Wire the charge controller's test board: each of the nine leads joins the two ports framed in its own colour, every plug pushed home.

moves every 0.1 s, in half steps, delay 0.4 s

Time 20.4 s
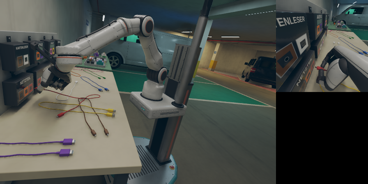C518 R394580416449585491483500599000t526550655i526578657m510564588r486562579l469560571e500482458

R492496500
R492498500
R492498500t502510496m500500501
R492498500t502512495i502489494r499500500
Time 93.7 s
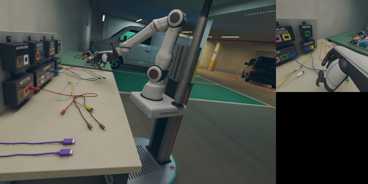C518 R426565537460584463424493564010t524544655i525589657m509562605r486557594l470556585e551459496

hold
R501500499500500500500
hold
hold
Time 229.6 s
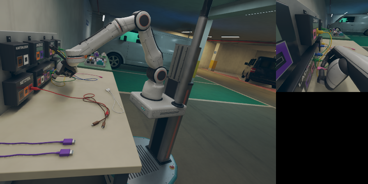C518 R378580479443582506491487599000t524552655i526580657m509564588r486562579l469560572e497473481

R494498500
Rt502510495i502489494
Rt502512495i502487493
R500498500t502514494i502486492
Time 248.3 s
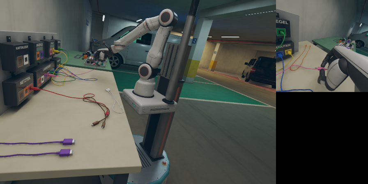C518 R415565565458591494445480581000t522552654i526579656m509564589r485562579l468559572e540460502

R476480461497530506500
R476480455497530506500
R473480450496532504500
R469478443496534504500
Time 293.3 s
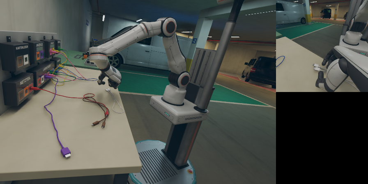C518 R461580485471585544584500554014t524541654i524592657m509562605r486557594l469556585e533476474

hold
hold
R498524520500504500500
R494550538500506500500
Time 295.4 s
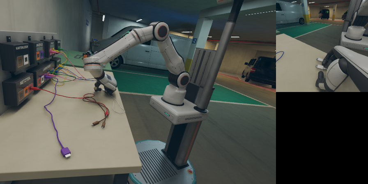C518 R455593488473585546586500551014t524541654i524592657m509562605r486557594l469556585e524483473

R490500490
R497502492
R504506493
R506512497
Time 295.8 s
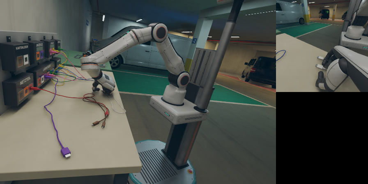C518 R452593486473585546586500551014t524541654i524592657m509562605r486557594l469556585e522485472

R503514500
R501510501
R501510501t500504501i500496501
hold
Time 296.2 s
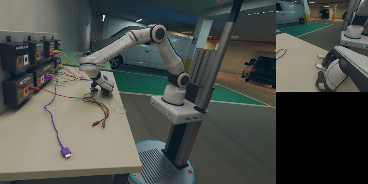C518 R451594484473585546586500552014t524541654i524592657m509562605r486557594l469556585e521487470

hold
Rt499503500i500496501
hold
Rt498503500i500496501
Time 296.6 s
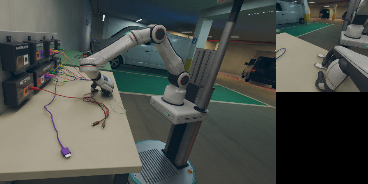C518 R451595484473585545586500552013t525542654i525591655m509562605r486557594l469556585e521487470

Rt498503500i500496501
hold
Rt499503500i500496501
Rt499503501i500496501
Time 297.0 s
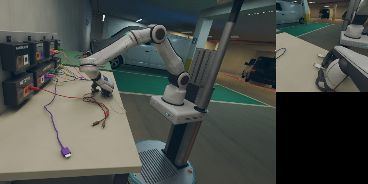C518 R451595483473585545586500552007t526546654i525586656m509562605r486557594l469556585e521487470

Rt499503501
Rt498503501i500496501
Rt498504500i500496501
Rt499502499i500498499r500500499
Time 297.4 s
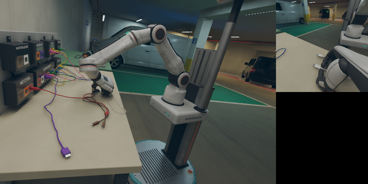C518 R451595483473585545586500552003t526548654i526583656m509562605r486557594l469556585e521487470

Rt500509495i502492495m500500497r500500496l501500497
Rt501516492i503485491m500500495
Rt501517492i503484492r500500496l501501496
Rm500500495r500500496l501501496
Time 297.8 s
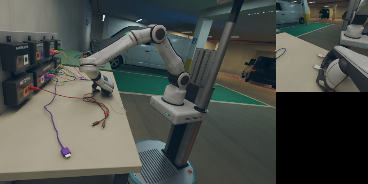C518 R451594483473585545586500552000t526550655i526580657m509562605r486557594l469556585e521487470

Rm500500496r500500496
Rt501516493i503485492m500500496r500500496l501501497
Rm500500496r499501496l500501497
R500506503t501517492m500500496r499501496l500501497
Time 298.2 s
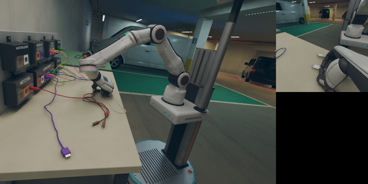C518 R451595483473585545586500552000t526555652i527576654m509562601r486557590l470556582e521487470

R499502501i503484491m500500496r500501496l500501497
Rt501514493i503487492m500500498r500500498l500500499
Rt499502498i500499497m500500503r500499503l501498503
Rt499489501i499512501m500500507r500499506l500499505
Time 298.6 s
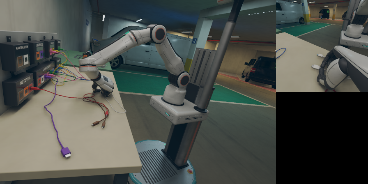C518 R451595483472585545586500552000t526555653i527575655m509562595r486558585l470558577e521487470

Rt499485503i498517502m500500506l500499504
Rt498483503i497518503r500500503l500499502
R503500503t498486504i497514503m500500503r500500503l500500502
Rt498490502i498510502m500500507r500500503l500500502
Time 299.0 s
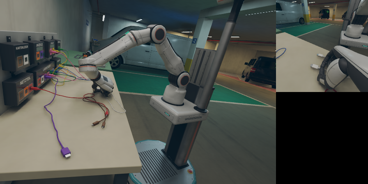C518 R451595483473585545586500552000t526557652i527575655m509562593r486557583l469558576e521487470

Rr500500503l501500502
R501496501t498495501i499505502r500500503l501500502
R501484501t499501500i499503501r500500503l501499503
R503468494t501512497i501493498m500500497r499501500l500499500
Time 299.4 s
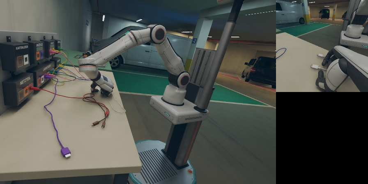C518 R451595483473585545586500552013t525542654i525591655m509562599r486557589l469556580e521487470

R505456477t502520494i503484494m500499495r500500496l500500497
R505458466t502522492i503480492r500500496l501501496
R505466466t499492502i499502502m500500503r500500502l501500502
R503476473t499487505m500500503r500500503
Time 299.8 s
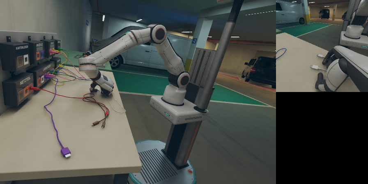C518 R451592483473585545586500552021t524537655i524598657m509562606r486557593l470556584e522486471

R502486486l500500503
R501494496m499501501r500500501l500500501
R503496500l500500501
Rm500501501
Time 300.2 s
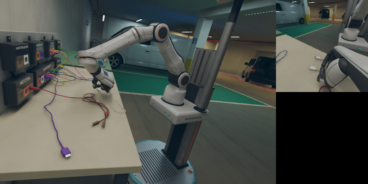C518 R452584476473585545586500552001t525550651i526585654m509561603r486557591l470556582e525485469

hold
hold
hold
hold
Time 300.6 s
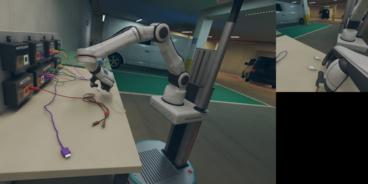C518 R452583475473585545586500552014t524541655i524592657m509562605r486557593l470556584e525485468

hold
R500500500
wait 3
R489484514499504501500
R478472526497506503500
R477484528499506501500
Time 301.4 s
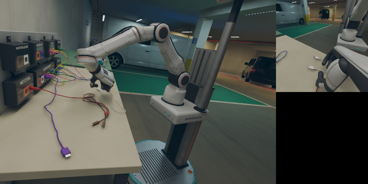C518 R452583474473585545586500552015t524541655i524592657m509562605r486557593l470556585e525485468

R484504523501506499500
R489510514
R495504509
R500500503500502500500
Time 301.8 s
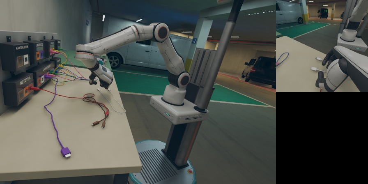C518 R448579478474585545587501549015t524541655i524592657m509562605r486557593l470556585e523485470

hold
hold
hold
hold
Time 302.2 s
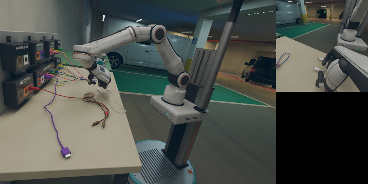C518 R447581480475585546589500547015t524541655i524592657m509562605r486557593l470556585e521487471

R505526524500498500500
R507550545
R504550539500498500500
R501536523
R502528510
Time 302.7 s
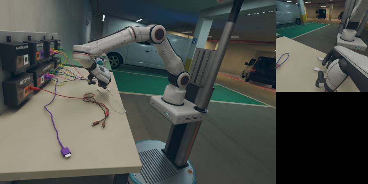C518 R447583482475585547588500547015t524541655i524592657m509562605r486557593l470556585e520487471

R502524504
R501520501
R503514500
R503512500t499502500i500498501
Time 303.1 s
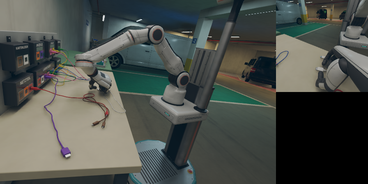C518 R447593488475585547588500548014t524541655i524592657m509562605r486557593l470556585e518489473

Rt499504500i500497501
R501512501
Ri500497501
Rt499503501i500497502
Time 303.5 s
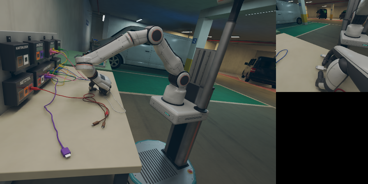C518 R447595488475585547588500548014t525542654i525591655m509562605r486557593l470556585e518490472

hold
Ri500497501
Rt498503500i500496501
hold
Rt498503500i500497501
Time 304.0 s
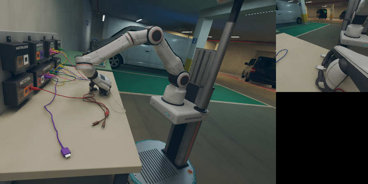C518 R447595488475585546588500548008t526545654i525588655m509562605r486557593l470556585e518490472

Rt498503500i500497501
Rt499501499i500499500
Rt499508497i501492497m500500497r500501497l500500497
Rt500515493i502486493m500499495r500500496l501500496
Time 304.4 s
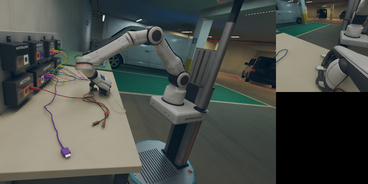C518 R447595488475585546588500548005t526547654i526584655m509562605r486557593l470556585e518490472

Rt500517493i502485493r500500496l501501496
Ri503484493m500500495r500500496l501501496
Rt501517493m500500495r500500496l501501496
Rr500500496
Rt500517492m500500496r499501496l500501497
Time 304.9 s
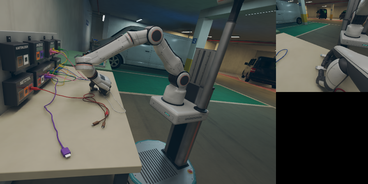C518 R447595488475585546588500548002t526549653i526582654m509561602r486557590l470556582e518490472

R500508503m500500496r499501496l500501497
R500498503
R499486501m500501496r500501497l500501497
R499470501
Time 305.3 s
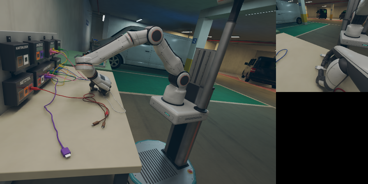C518 R447595488475585546588500547001t527549653i527582655m509561596r486557585l470557577e518490472

R499456499499498501500t500513494i501488493m500501497r500502498l500501498
R490440493496482504500t500508497i500492496m500501497r500502498l500501498
R477428487493464507500t500506498i500494497m500502498
R462432476493456507500t501507497i501493496r499502498
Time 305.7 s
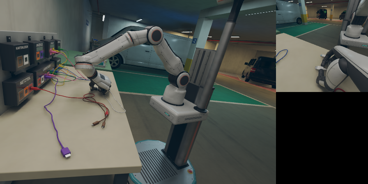C518 R447592488475585546588500548001t526550654i527582656m509562591r486558581l469559573e518489473

R451446470493456507500t501510496i502491495r499502499
R439458465495454506500t501512495i502489494m500500501l500500501
R435466461496454504500t501510496i502491495
R429478458499454504500t501511495i502489494
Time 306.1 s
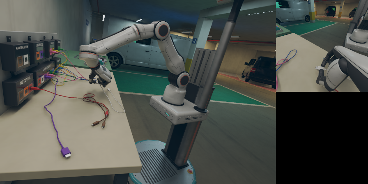C518 R441578484462586535575506566003t525549654i526582656m509564588r486560579l469560571e528479474

R425488457502452504500t501513494i502487493
R421498456503452503500t502515493i503486492
R418506456503454503500t502517492i503484491
R417514454504456501500
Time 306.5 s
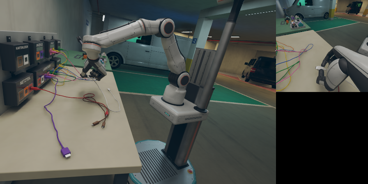C518 R425571475451585517548510587003t525549654i526582656m509564589r485562579l468560572e531477474

R417522457507458501500t502519492i503482491
R418530462506462503500
R423532466506464503500
R440526476504472504500
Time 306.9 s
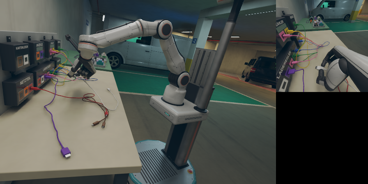C518 R407573464448585501515508599002t526549654i526582656m509564589r485562579l468560572e527481472

R460516487503482503500
R477508495
R489504498500496503500
R497502500t501517492i503483491l501500500
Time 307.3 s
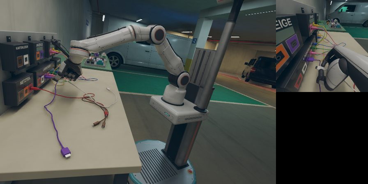C518 R392579456449586493491503600002t526550655i525582656m509564589r485562579l468560572e520488470

Rt501512494i503487493m500500499l501500499
Rt501508496i502492495
hold
Ri501492496l501500500
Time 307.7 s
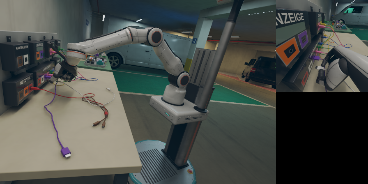C518 R387581454448585491485501599002t526550655i525582657m509564589r485562579l468560572e518491469

Rt500508497m500500501
hold
hold
R493496499500502500500
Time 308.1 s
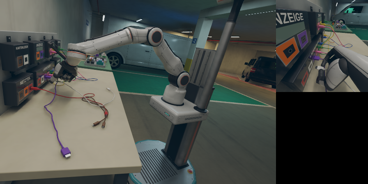C518 R387581455448585491485502599002t526550654i526583656m509564588r485562579l468560571e518491469

R486494498501504499500
R484494496503504497500
R486496495
R487496496
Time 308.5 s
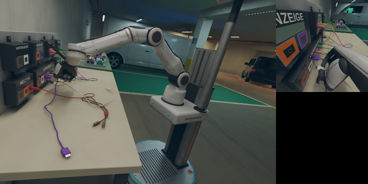C518 R386580454448585491485502599002t526550655i526583656m509564589r485562579l469560571e517492469

R490498499
R493498499501500501500
R493498499
R496498499
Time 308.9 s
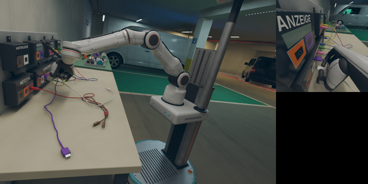C518 R383580453449586493487500599002t526550655i526583656m509564589r485562579l469560571e514497467

R494498500
Rt501510496i502489495l500499501
Rt502512495i503488494
Rt503514494i503486493
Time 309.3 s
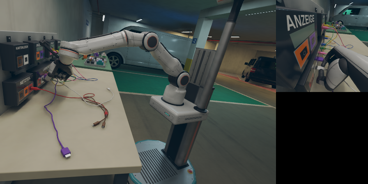C518 R381580453449586494487500599002t525550655i526583656m509564589r485562579l469560571e513499467

Rt503515493i503484492l501500500
Rt503517492i503483491
Rt503518491i503482490
hold
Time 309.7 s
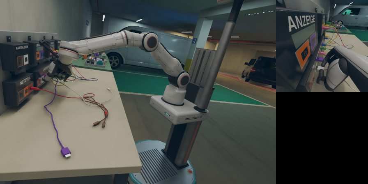C518 R381580453449586494488500599002t525550654i526582656m509564589r485562579l468559572e513499467

hold
R499502501499506499500t503522489i502479487r500500501
R499502501499512499500t505529483i504472481l501500501
R494502500t505530482i504471480
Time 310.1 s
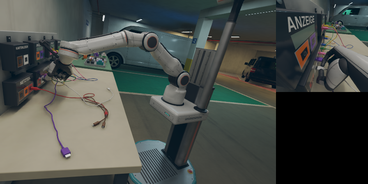C518 R381580453449586494488500599002t525550654i528582656m509564589r485562579l468559572e513499466

R489502500500504500500t505531482i504470480l501500500
R487504499500504500500t506531482r500500499
R484506496
R481506496500502500500t506531482i506470480
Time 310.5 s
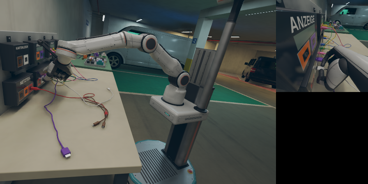C518 R381580453449586496493500600002t524550654i527582656m509564589r486562580l469559573e511502465

R480508498
R484510499499500499500
hold
hold
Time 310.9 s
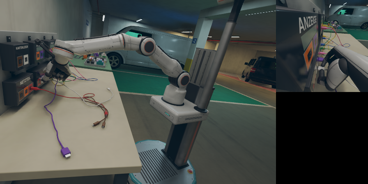C518 R379579452449586498496499600002t523550654i526582657m509564589r486561579l469559572e509506464

hold
hold
hold
R494504503
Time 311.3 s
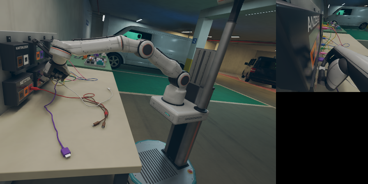C518 R378580452449586500498499600001t522551654i526583657m509564589r486561579l469559572e508510463

R499502501t505524487i505476485
R500502500t502509496i502491496
R501500501497496500500t500499500i500501500
R509498505500490500500t500498500
R519496509504482501500t500498500i500502500
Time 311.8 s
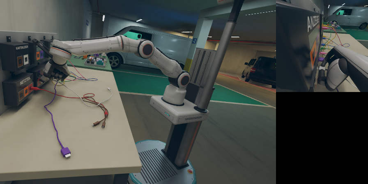C518 R378580452449586500498499600001t522551654i526582657m509564589r486561579l469559572e508509463

R526500513504480501500t500498500i500502500
R529500513504482501500t500496500i499506500m500499503r500499502l500499502
R517500508503488500500t501496500i499505500m500499508r500500505
Rt502497500m500499508r500497508l501497507
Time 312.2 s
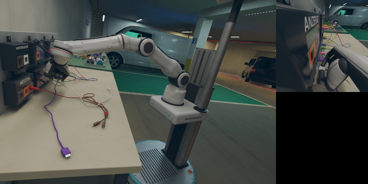C518 R379580452448586498492498600004t522548655i526584657m509564589r486561579l469559572e511502465

R501500501500500500500t502499500i500500499m500500509r500498505l501498505
Rm500499508r500496506l502497505
Rm500499507r500498507l501499506
Rm499500503
